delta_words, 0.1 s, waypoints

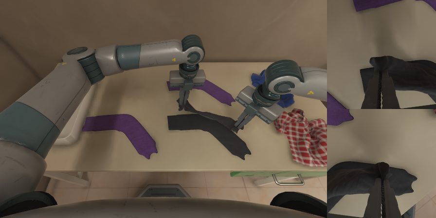R 312 519 283, 0 100 0, 61 0 -79, 3. L 87 518 402, 0 100 -1, 100 0 5, 4. Base. Head 0 55. Camera 1423, 0 82 57, 100 0 0

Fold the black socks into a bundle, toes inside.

R right 23 up 1 near 12 tipnear 1 close 1 L right 23 near 13 ccw 1 close 2 B499500500 E501500
